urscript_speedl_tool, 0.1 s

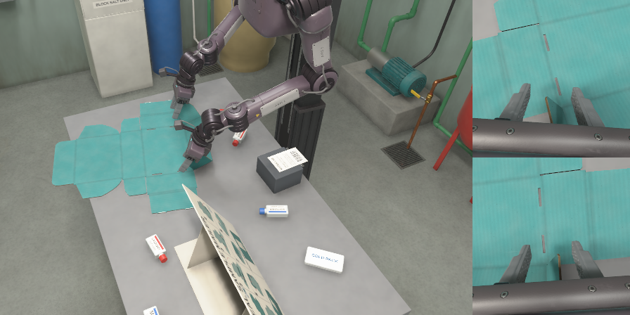R -199 1052 1308, -34 93 -13, -22 5 97, 56. L -138 1052 1039, -46 89 6, 11 -1 99, 56. Base. Camera 1118, 2 70 71, 100 -3 0

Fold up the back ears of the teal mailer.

speedl(in_tool([0.254, 0.107, 0.100, 0.06, -0.55, -0.18]), a=5) # right
rq_move(138) # right
speedl(in_tool([0.173, -0.212, 0.107, -0.22, -0.78, 0.16]), a=5) # left
rq_move(138) # left
set_base([0.000, 0.000, 0.00])
